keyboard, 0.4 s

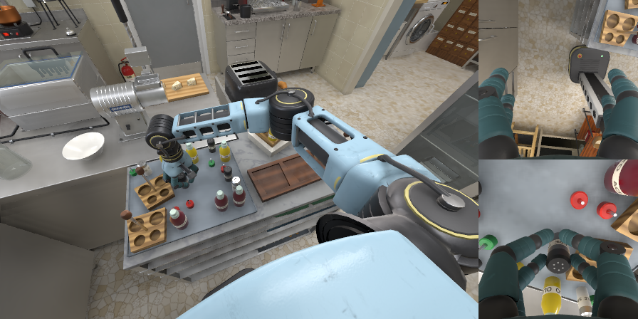R -186 519 315, 0 100 0, -68 0 -74, 5, tips 19 -12 129, 19 9 127, -19 22 131, -19 -21 131. L -463 258 9, 0 100 0, 87 0 50, 112, tips 19 66 131, 19 -66 131, -19 -66 131, -19 66 131. Base. Head -30 52. Camera 614, 0 79 61, 100 0 0

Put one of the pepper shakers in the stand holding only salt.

R> d92 r43 w18 e11 x1
